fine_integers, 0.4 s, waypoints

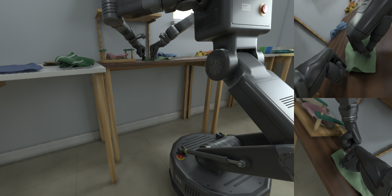R 517 142 795, 21 12 -97, 84 49 24, 0, tips 12 54 122, 19 50 125, 2 48 126, -12 47 122, -27 49 110. L 602 189 793, 10 -14 -98, -56 81 -18, 0, tips 21 -44 80, 17 -48 125, 6 -44 74, -10 -40 66, -22 -39 60. Base. Camera -452 625 848, 87 -38 -32, -41 -91 -3
51728,14198,79517,14992,26004,3135,0,1163,5384,12163,1894,4977,12531,193,4803,12574,-1236,4657,12203,-2749,4860,10957,60194,18937,79304,-9235,29325,-2616,0,2086,-4394,8032,1718,-4782,12453,589,-4364,7434,-1009,-4012,6621,-2230,-3860,5985,0,0,0

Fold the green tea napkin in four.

51696,14235,80059,15016,26027,3114,0,1718,6740,11532,1960,3522,11912,438,4066,12194,-1236,4654,12204,-2738,4857,10957,60171,18966,79082,-9381,29345,-2393,0,2081,-4405,8037,1729,-4554,12297,588,-4364,7425,-1007,-4031,6672,-2243,-3861,6075,16,62,1
